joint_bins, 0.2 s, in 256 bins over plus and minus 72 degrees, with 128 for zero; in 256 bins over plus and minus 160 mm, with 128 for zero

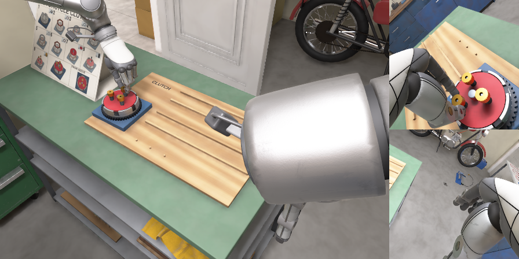R joints 82 93 -57 115 -93 75 -135, 535 -317 304, 0 0 -100, 100 0 0, 104, tips 9 -10 133, 25 112 135, 7 113 135, -11 113 131. L joints 87 78 -96 98 138 -52 -69, 599 330 92, 0 0 -100, -8 100 0, 8, tips 16 -33 134, 17 -66 136, 7 -48 68, -11 -47 60. Torso joints 585. Camera 283 -392 659, 45 55 -71, 76 -65 -2

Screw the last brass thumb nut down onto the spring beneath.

128 128 128 128 128 128 128 255 128 128 128 128 128 128 128 128 128 128 128 128 128 129 127 130 127 131 132 22 128 130 128 128 126 128 128 128 128 128 128 128 128
